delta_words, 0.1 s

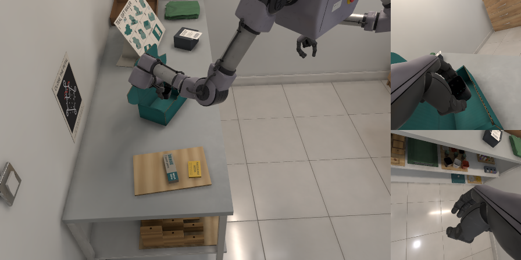R 520 911 1362, 35 91 -25, -74 42 53, 31, tips 15 24 124, 23 70 125, 5 69 125, -11 40 66, -27 38 59. L -149 963 1161, 9 98 18, -43 20 -88, 42, tips 15 -18 124, 23 -75 125, 5 -74 125, -12 -43 56, -28 -40 51. Base. Camera 1110, -1 72 69, 100 2 0

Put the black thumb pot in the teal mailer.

R right 1 tipaway 0 close 1t500499500i500500500m500500500r500500500l500500500 L right 23 down 5 away 51 tipaway 0 close 14t501489498i500504499m500506498r500500500l500500500 B500500500
